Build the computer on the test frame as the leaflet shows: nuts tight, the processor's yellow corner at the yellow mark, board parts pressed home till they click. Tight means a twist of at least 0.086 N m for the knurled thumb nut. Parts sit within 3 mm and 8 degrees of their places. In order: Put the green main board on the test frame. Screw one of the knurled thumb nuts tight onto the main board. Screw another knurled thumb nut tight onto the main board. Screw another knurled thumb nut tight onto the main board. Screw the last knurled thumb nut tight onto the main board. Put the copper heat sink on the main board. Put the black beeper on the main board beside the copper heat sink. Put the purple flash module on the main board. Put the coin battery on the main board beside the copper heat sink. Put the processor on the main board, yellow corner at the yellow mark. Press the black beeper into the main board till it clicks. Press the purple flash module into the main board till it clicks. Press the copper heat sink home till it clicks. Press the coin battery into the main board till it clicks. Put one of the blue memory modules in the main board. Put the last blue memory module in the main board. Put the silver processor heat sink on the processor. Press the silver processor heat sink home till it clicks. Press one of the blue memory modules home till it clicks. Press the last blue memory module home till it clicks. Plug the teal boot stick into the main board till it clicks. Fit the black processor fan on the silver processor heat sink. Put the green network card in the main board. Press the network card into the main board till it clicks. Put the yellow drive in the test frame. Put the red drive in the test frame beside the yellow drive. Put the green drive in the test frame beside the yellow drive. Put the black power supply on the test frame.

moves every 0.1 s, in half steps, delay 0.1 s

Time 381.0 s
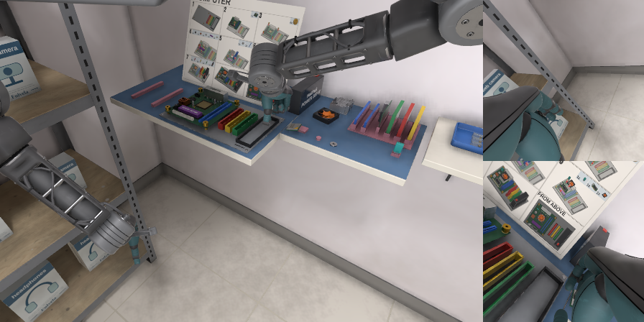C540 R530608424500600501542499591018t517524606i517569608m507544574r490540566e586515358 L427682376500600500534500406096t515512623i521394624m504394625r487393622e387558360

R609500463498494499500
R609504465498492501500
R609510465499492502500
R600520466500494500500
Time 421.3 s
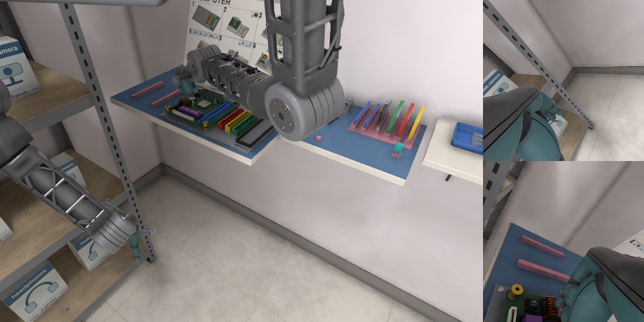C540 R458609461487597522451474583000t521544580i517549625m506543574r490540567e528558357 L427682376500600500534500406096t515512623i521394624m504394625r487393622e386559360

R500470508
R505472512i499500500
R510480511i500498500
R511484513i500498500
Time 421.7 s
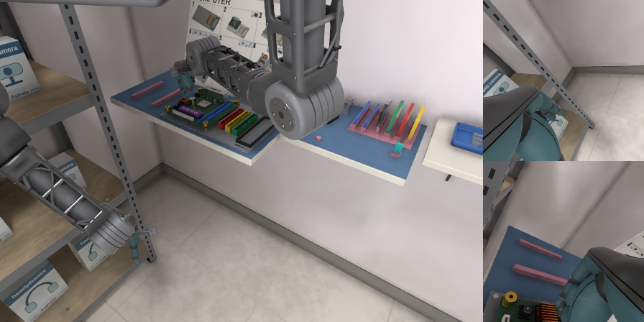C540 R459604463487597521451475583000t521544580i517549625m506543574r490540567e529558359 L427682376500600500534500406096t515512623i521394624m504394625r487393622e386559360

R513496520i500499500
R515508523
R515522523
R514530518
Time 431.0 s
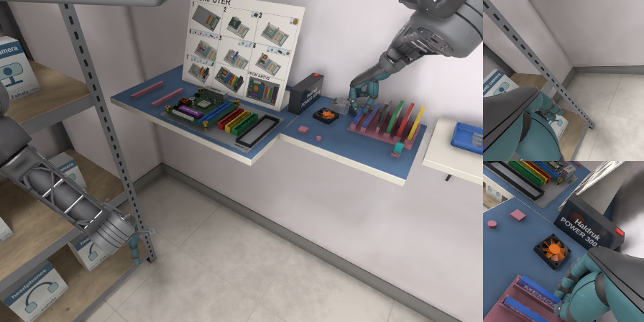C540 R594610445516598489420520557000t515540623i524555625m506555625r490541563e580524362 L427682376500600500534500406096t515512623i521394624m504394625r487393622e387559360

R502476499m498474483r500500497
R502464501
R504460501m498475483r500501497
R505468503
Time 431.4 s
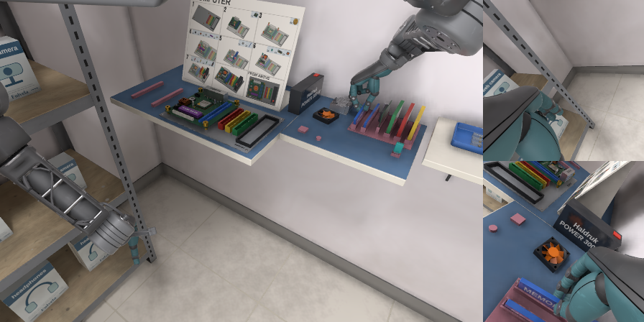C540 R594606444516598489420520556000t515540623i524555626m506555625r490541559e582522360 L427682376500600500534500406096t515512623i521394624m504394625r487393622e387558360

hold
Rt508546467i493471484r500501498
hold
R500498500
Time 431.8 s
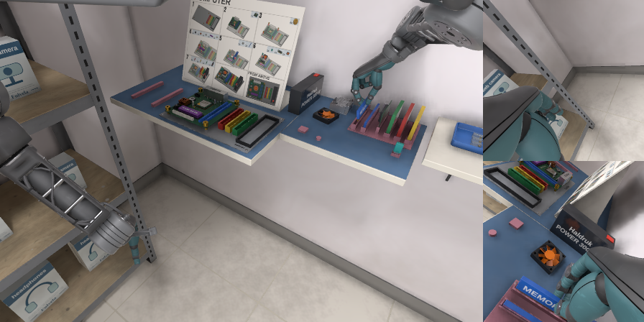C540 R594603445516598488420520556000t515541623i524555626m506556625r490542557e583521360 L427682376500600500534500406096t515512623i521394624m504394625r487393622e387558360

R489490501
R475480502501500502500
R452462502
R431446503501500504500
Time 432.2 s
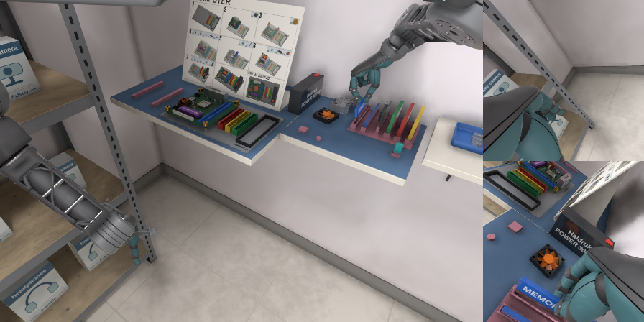C540 R591600445515598489420519557000t515541623i524555626m506556625r490542556e584519357 L427682376500600500534500406096t515512623i521394624m504394625r487393622e387559360

R412430504503500505500
R400420505502500507500e523456477
R396416504502500507500e519460482
R394416503502500507500e513470491
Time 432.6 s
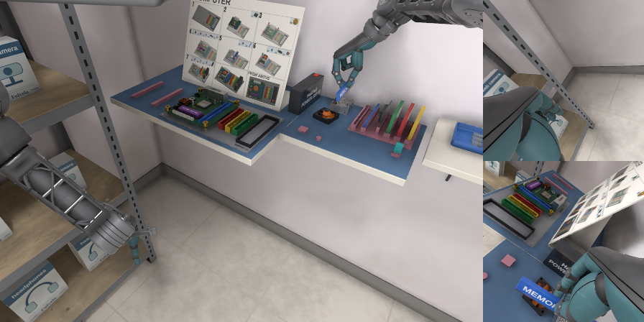C540 R572585445512599490419516557000t515541623i524555626m506556625r490542556e588511352 L427682376500600500534500406096t515512623i521394624m504394625r487393622e387558360

R393424505502500507500
R393434505502500507500
R393454505504500507500
R394474503502500507500
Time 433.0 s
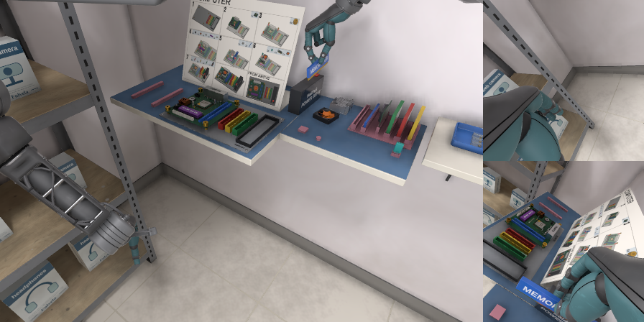C540 R549570446508599492419511557000t515541623i524555626m506556625r490542556e589510353 L427682376500600500534500406096t515512623i521394624m504394625r487393622e387558360

R394496503502500507500m498474482r500501499
R394514503502500507500
R394538503504500507500
R394556503504500507500
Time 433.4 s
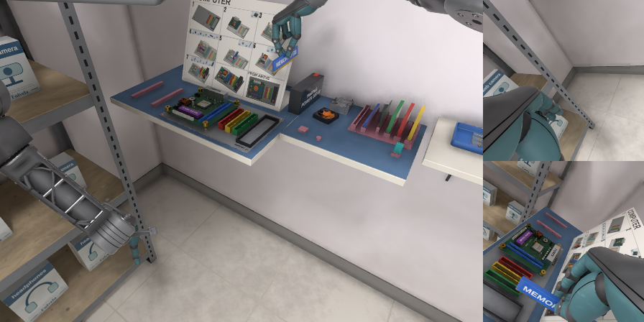C540 R527571447504600494418507557000t515541623i524555626m506556625r490543555e583520358 L427682376500600500534500406096t515512623i521394624m504394625r487393622e387558360

R392572503502500507500
R394580503502500507500
R394586503502500507500
R396584502503500505500t508545468i493471483
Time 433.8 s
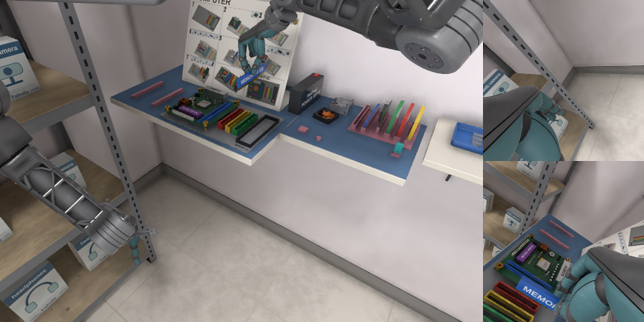C540 R505586448499600496418502557000t515541623i524555626m506556625r490543555e571535362 L427682376500600500534500406096t515512623i521394624m504394625r487393622e387558360

R402576501503500505500
R417566501503500505500
R442548501503500503500
R465530501
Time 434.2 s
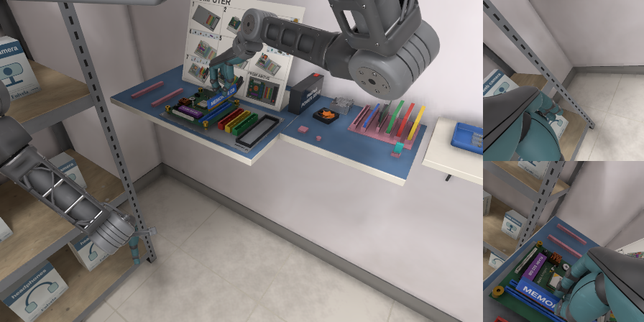C540 R485601449496600498418498557000t515541623i524555626m506556625r490543555e559545365 L427682376500600500534500406096t515512623i521394624m504394625r487393622e387558360

R485512500
hold
hold
hold
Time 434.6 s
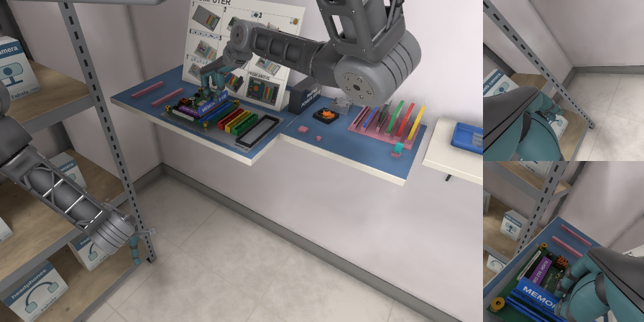C540 R482604449496600498418497557000t515541623i524555626m506555625r490543555e557546365 L427682376500600500534500406096t515512623i521394624m504394625r487393622e387558360

R500504500501500502500
R500510500501500504500
R500514500
R500512500
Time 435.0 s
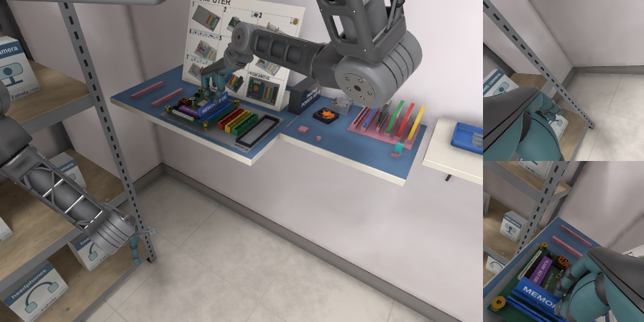C540 R482605449494600499418496558000t515541623i524555626m506555625r490543555e557546364 L427682376500600500534500406096t515512623i521394624m504394625r487393622e387558360

R500510500
R500510500
R500508500t507545469m498473481
hold
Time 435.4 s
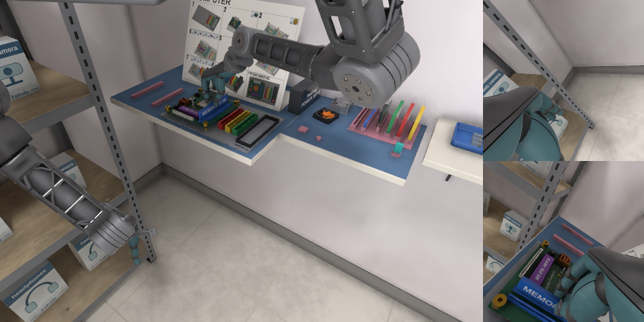C540 R482607449494600499418495557000t515541623i524555626m506555625r490543555e557546364 L427682376500600500534500406096t515512623i521394624m504394625r487393622e387558360

hold
R501502498t503526488i496484493m499485492
R501500498t501500500i500499500m499500500
Rt500498500i500502500m499502500
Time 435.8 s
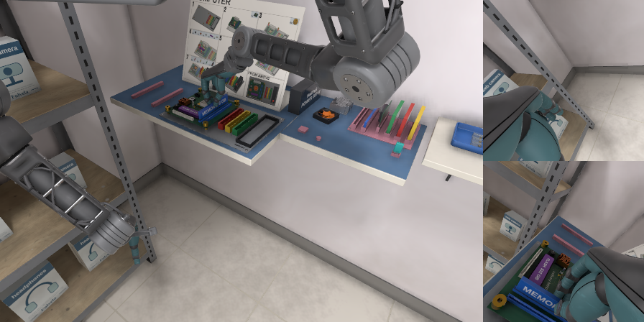C540 R482607449494600499418495557001t515540624i523556626m508556625r490543555e557546364 L427682376500600500534500406096t515512623i521394624m504394625r487393622e387558360

R502498501t500496500i501504500m498504500
R500490500t500495499i500505499m500505499r500499503
R500478500t500495500r500499505
R500468500t500497501i500502500m500502500r500499505
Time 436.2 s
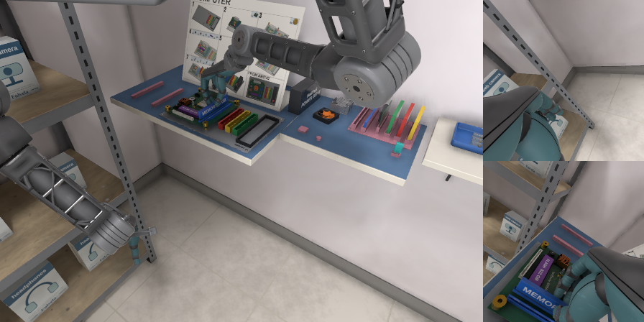C540 R482605448494600499418496557012t515534623i524561625m506561625r490542558e557546364 L427682376500600500534500406096t515512623i521394624m504394625r487393622e387558360

R500466500r500499505
R499478502m500499500r500499505
R500492500m500499500r500499505
R500498500r500499503
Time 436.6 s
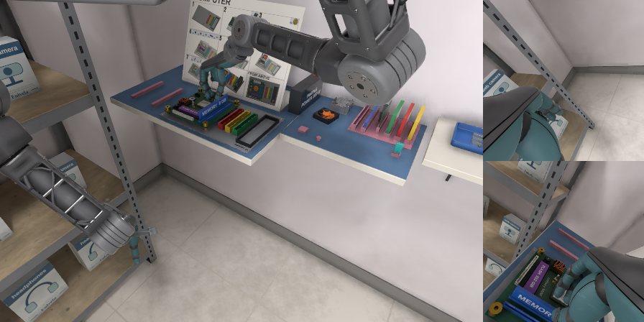C540 R482600449494600499418496557013t515533624i524561626m506561625r490541564e558545365 L427682376500600500534500406096t515512623i521394624m504394625r487393622e387558360

Rr500499502
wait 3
R511494499501500498500
R527486499
R552472497499500496500
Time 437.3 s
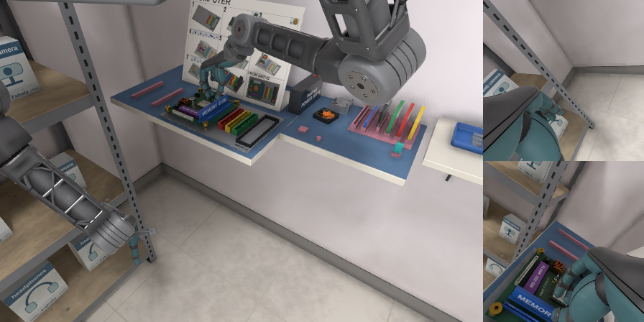C540 R484599448495600499418496557013t515533624i524561626m506561625r490540566e560544364 L427682376500600500534500406096t515512623i521394624m504394625r487393622e387558360

R573464497498500493500
R593468493499500489500
R605480493499498489500
R612490492499498489500
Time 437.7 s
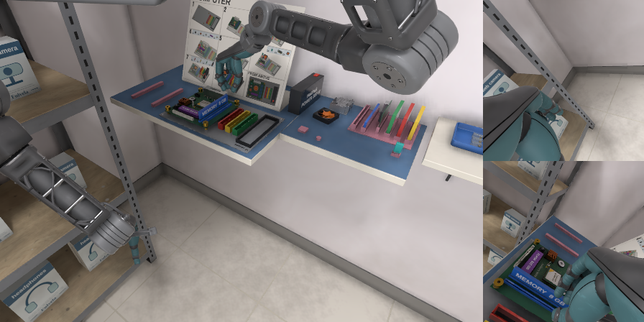C540 R500593447500600499418501557013t515533624i524561626m506561625r490540566e571535361 L427682376500600500534500406096t515512623i521394624m504394625r487393622e387558360

R611496494499500489500
R611500494499500489500
R610500492499500489500
R612500492499498489500
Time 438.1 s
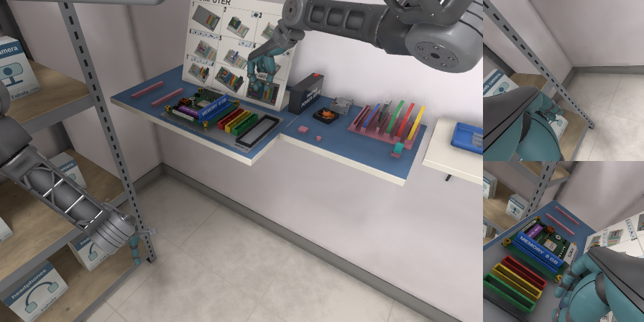C540 R524592446508600498418508557013t515533624i524561626m506561625r490540566e581524356 L427682376500600500534500406096t515512623i521394624m504394625r487393622e387558360

R611500494499498489500
R611502494499500489500
R610500492499500489500
R610502492499500489500
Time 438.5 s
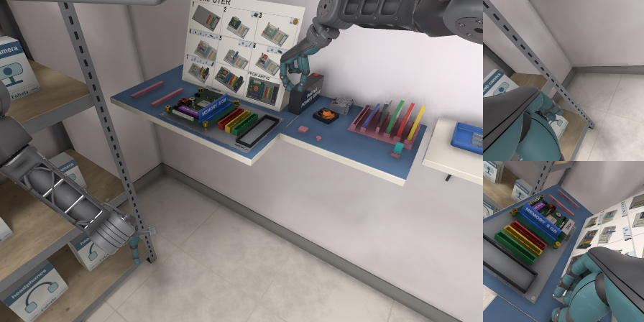C540 R547592444515599497419514556013t515533624i524561626m506561625r490540566e587514352 L427682376500600500534500406096t515512623i521394624m504394625r487393622e387558360

R611500494499500487500
R612500492499498487500
R612502492499498489500
R612508492499500489500
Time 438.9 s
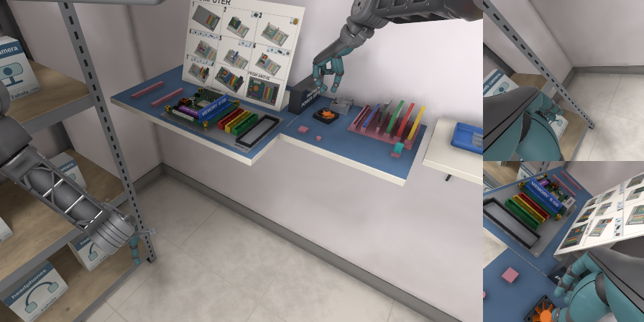C540 R571592443523597497419521555013t515533624i524561626m506561625r490540566e590508350 L427682376500600500534500406096t515512623i521394624m504394625r487393622e387558360

R607514493499500489500
R599526493499500489500
R584534493498500491500
R559532495500500494500
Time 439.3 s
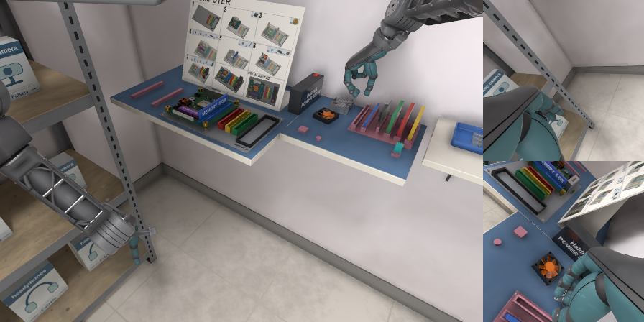C540 R593596441530595496421527555013t515533624i524561626m506561625r490540566e589509351 L427682376500600500534500406096t515512623i521394624m504394625r487393622e387558360

R536520497499500496500
R516510500
hold
R500500500501500498500
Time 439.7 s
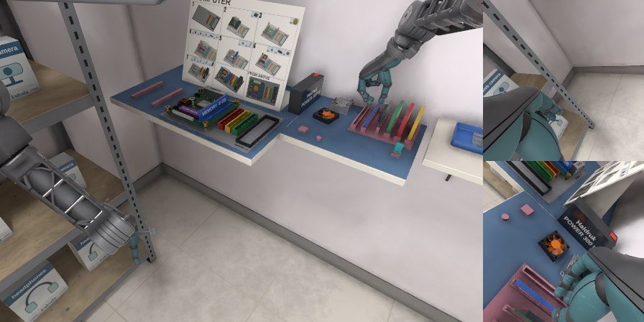C540 R600600441532595495422529555013t515533624i524561626m506561625r490540566e588511353 L427682376500600500534500406096t515512623i521394624m504394625r487393622e387558360

hold
hold
R501516498
R501530496
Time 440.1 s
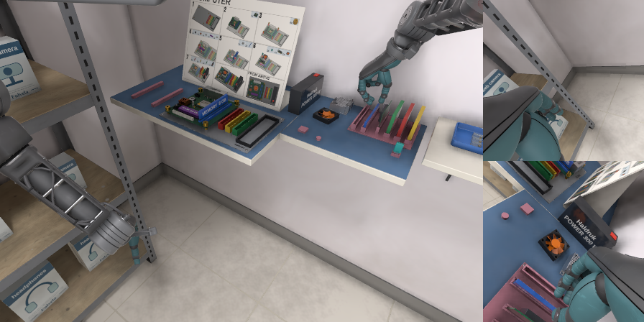C540 R600600441532594496422529555013t515533624i524561626m506561625r490540566e588511352 L427682376500600500534500406096t515512623i521394624m504394625r487393622e387558360

R499538498
R498534499
R500530500
R500528500
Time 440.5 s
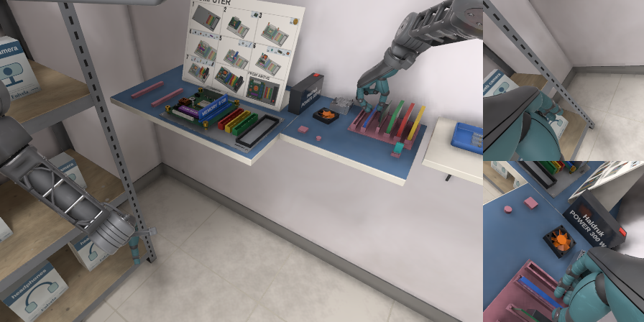C540 R599607440532595495422529555013t515533624i524561626m506561625r490540566e586516354 L427682376500600500534500406096t515512623i521394624m504394625r487393622e387558360

R500518500
hold
hold
Rt500505500i500494500m500495500
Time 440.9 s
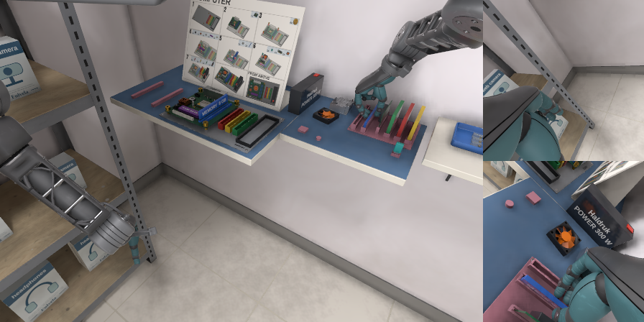C540 R599610440532595496422529555013t515533624i524561626m506561625r490540566e585517355 L427682376500600500534500406096t515512623i521394624m504394625r487393622e387558360

hold
Rt500505500i500494500m500495500
Rt501500500i500498499m500495500
Rt501511496i499493497m500495497r500500499
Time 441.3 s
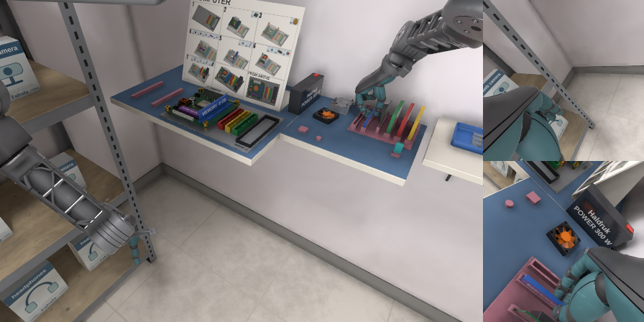C540 R599610440532595496422529555006t515536625i524557626m506557626r490540566e585517354 L427682376500600500534500406096t515512623i521394624m504394625r487393622e387558360

Rt504532485i496483493m499486492r500500497
Rt507547469i494474487m498478485
Rt508548465i494472484m498475483r500500497
Rt509548465i494471484r500500497
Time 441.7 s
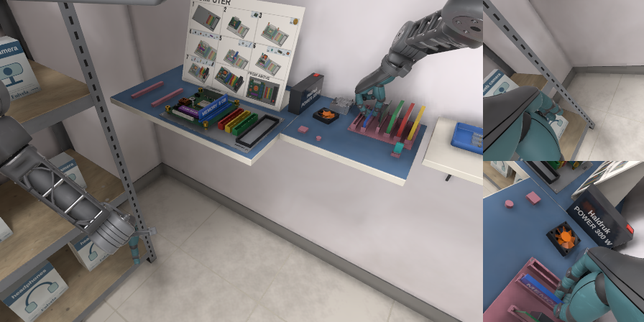C540 R599610440532595496422529555001t515539624i523556626m506555625r490540563e585517354 L427682376500600500534500406096t515512623i521394624m504394625r487393622e387558360

hold
Rm498475483r500500497
R502488499r500501497
R502476499
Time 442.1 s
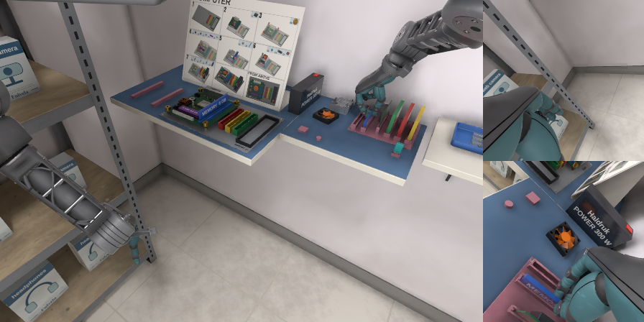C540 R599610440532595496422529555001t515540623i524556626m506555625r490540560e585517354 L427682376500600500534500406096t515512623i521394624m504394625r487393622e387558360

R502462501t508547466r500501497
R504460501
R505468503
Rr500501499
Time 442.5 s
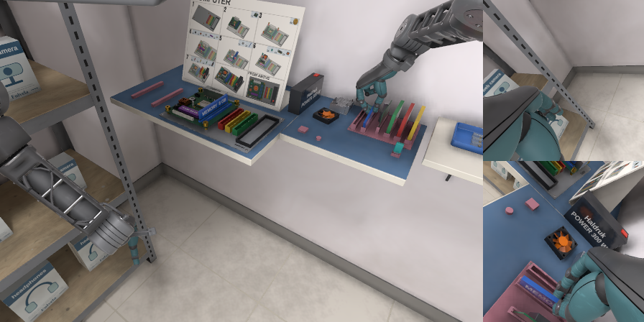C540 R598605439532595496422529555001t518540624i524556626m506555624r490541557e587514352 L426682376499600500534500406096t515512623i521394624m504394625r487393622e387558360

hold
hold
R510478509
R508468508
R499448510
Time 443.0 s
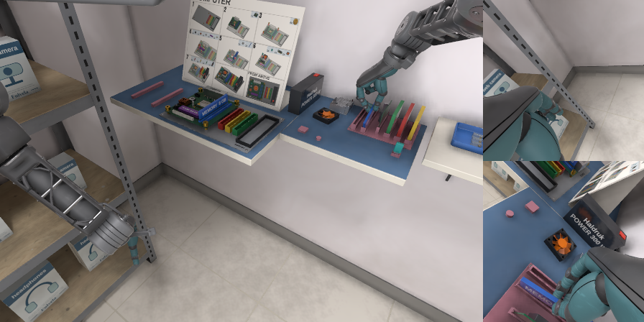C540 R598604439532595495421529555001t518539624i524556626m506555624r490542556e588512352 L426682376499600500534500406096t515512623i521394624m504394625r487393622e387558360

R486428513t503547466m498476485r500501500
R457420507499500502500
R427424503
R407426507499502504500
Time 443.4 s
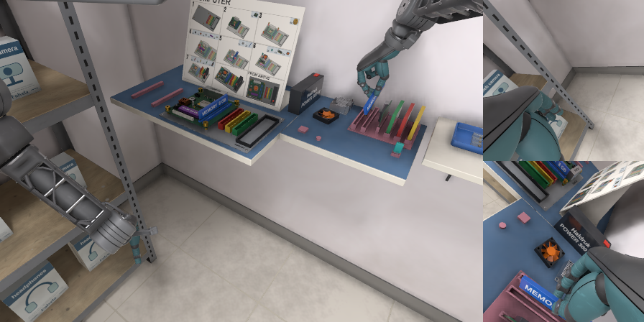C540 R592590441532595496422528555000t518540623i524556626m506554624r490543556e592502349 L427682376500600500534500406096t515512623i521394624m504394625r487393622e387558360

R399434508501504504500
R393454507500502506500
R391472504500502506500
R391488506500502506500t502546467
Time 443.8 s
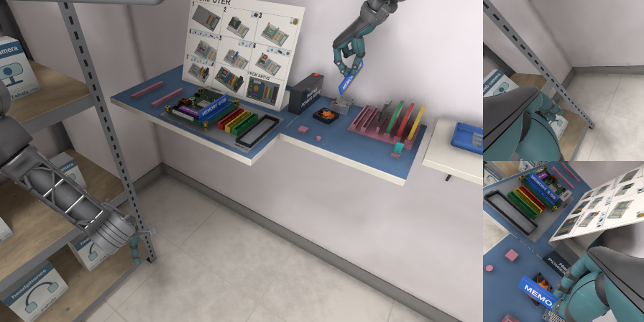C540 R571578442529596496422526556000t518540623i524556626m506554624r490543556e593499349 L427682376500600500534500406096t515512623i521394624m504394625r487393622e387558360

R393496507500502506500
R393500507500502506500
R393500507503502505500
R393500507503502505500
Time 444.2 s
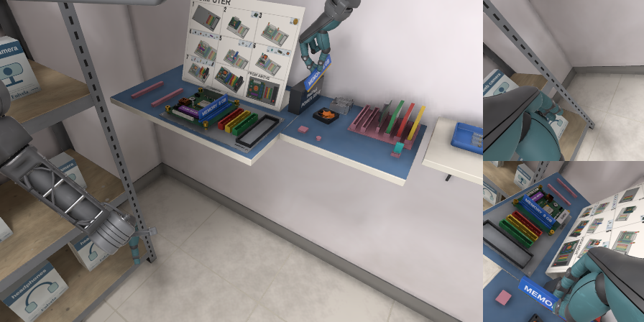C540 R549577443525597496422523558000t517541623i524556626m506554625r490543556e589509353 L427682376500600500534500406096t515512623i521394624m504394625r487393622e387558360

R393500507501502504500
R393500507501502504500
R391502506501502504500
R393508507500502506500t502546467
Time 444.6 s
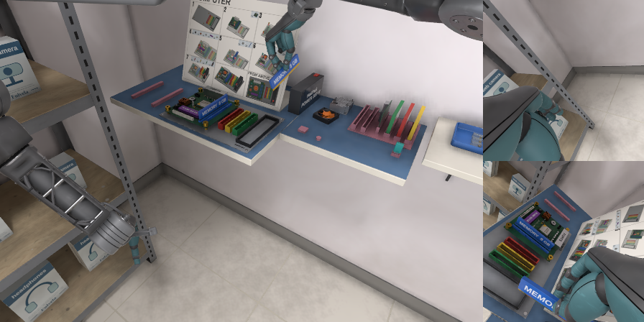C540 R526577445523597496422520559000t517541623i524556626m506554625r490543556e582523359 L427682376500600500534500406096t515512623i521394624m504394625r487393622e387558360

R393518507500502506500
R393536507503502505500
R393554505501502504500t501545468
R402568503501502504500
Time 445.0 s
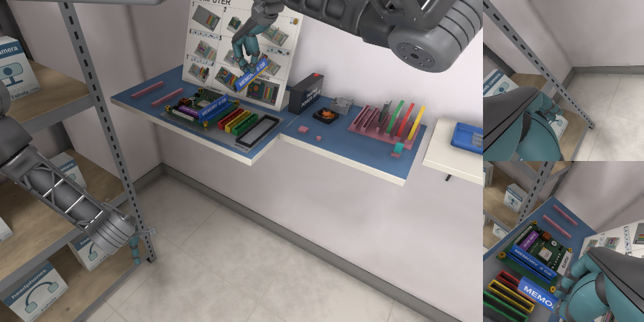C540 R504583446519598497422517561000t517541623i524556626m506555625r490543556e569536366 L427682376500600500534500406096t515512623i521394624m504394625r487393622e387558360

R418574503
R444570502501500502500
R465560501
R485544500
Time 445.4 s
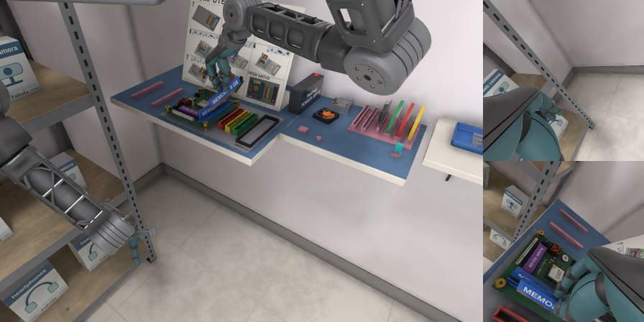C540 R488597447517598497423515561000t516541623i524556626m506555625r490543556e559544368 L427682376500600500534500406096t515512623i521394624m504394625r487393622e387558360

R494528498
R500512500
hold
hold
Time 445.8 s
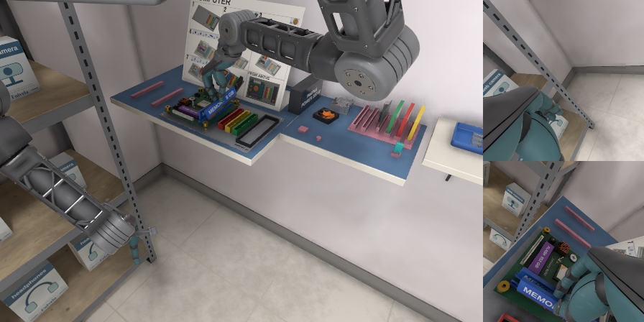C540 R487602447517599497422515561000t516541623i524556626m506555625r490543556e558545368 L427682376500600500534500406096t515512623i521394624m504394625r487393622e387558360

hold
hold
R500502500501498513500
R502502499502494523500t501545469
R505504497503492528500
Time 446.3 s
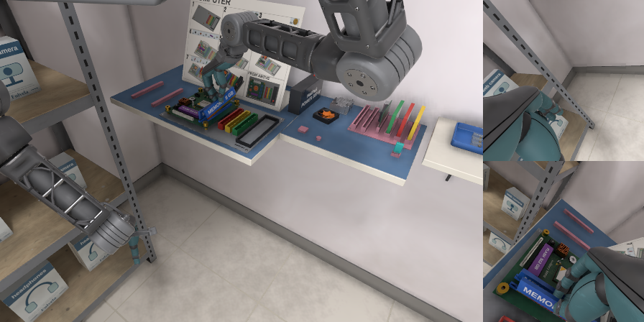C540 R487603447509600498420508560000t516541623i524556626m506555625r490543556e560544366 L427682376500600500534500406096t515512623i521394624m504394625r487393622e387558360

R503504497504492530500
R503504497504492530500
R503504497503492530500
R503504497503492528500
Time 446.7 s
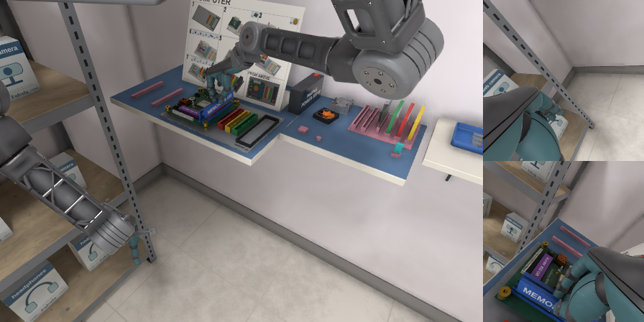C540 R486603446488599501417489555000t516541623i524555626m506555625r490543556e564541363 L427682376500600500534500406096t515512623i521394624m504394625r487393622e387558360

R501504498503494528500t500545469m498475483
R502504499502496517500
hold
R499498502
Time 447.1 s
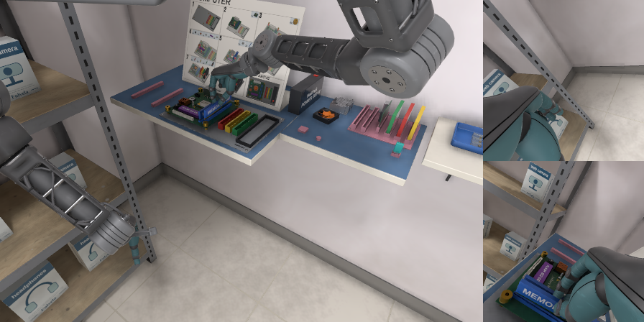C540 R486604446475597502417478552000t515541623i524555626m506555625r490543556e565540362 L427682376500600500534500406096t515512623i521394624m504394625r487393622e387558360

hold
hold
hold
R498500499499510502500
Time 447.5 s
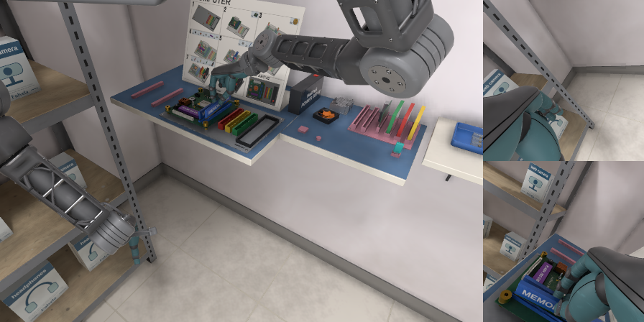C540 R486604446476597502417478552000t515541623i524555626m506556625r490543556e565540362 L427682376500600500534500406096t515512623i521394624m504394625r487393622e387558360

R499500498499518504500
R501500498497514503500
hold
R499498502
